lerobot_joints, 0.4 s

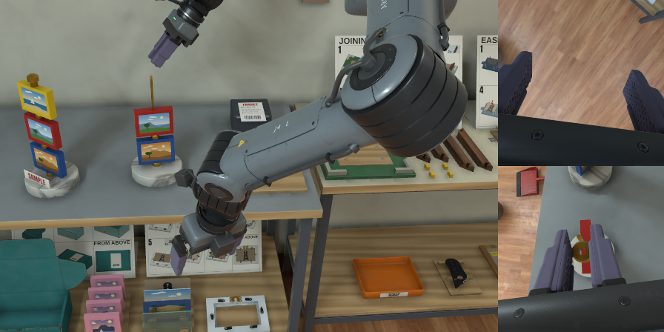R joints 65 59 -98 112 -22 -31 -89, 517 -194 343, 57 30 -76, 47 -88 0, 21. L joints -21 82 -27 116 -31 -14 -131, 287 373 243, 22 -27 -94, -78 -62 0, 94. Torso joints 714. Base. Camera 140 1102 953, 8 -82 -57, -99 -13 4
{"right_j1.pos": 65.3, "right_j2.pos": 58.9, "right_j3.pos": -98.3, "right_j4.pos": 112.4, "right_j5.pos": -22.0, "right_j6.pos": -30.9, "right_j7.pos": -89.3, "right_grip.pos": 22, "left_j1.pos": -21.0, "left_j2.pos": 82.2, "left_j3.pos": -26.8, "left_j4.pos": 116.3, "left_j5.pos": -30.7, "left_j6.pos": -13.8, "left_j7.pos": -130.8, "left_grip.pos": 100, "t1.pos": 714.2, "forward.pos": 0.0, "left.pos": 0.0, "turn_left.pos": 0.0}

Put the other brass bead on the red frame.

{"right_j1.pos": 65.3, "right_j2.pos": 57.5, "right_j3.pos": -98.0, "right_j4.pos": 111.1, "right_j5.pos": -22.6, "right_j6.pos": -30.8, "right_j7.pos": -88.7, "right_grip.pos": 0, "left_j1.pos": -21.0, "left_j2.pos": 82.2, "left_j3.pos": -26.8, "left_j4.pos": 116.3, "left_j5.pos": -30.7, "left_j6.pos": -13.8, "left_j7.pos": -130.8, "left_grip.pos": 100, "t1.pos": 714.2, "forward.pos": 0.0, "left.pos": 0.1, "turn_left.pos": 0.0}
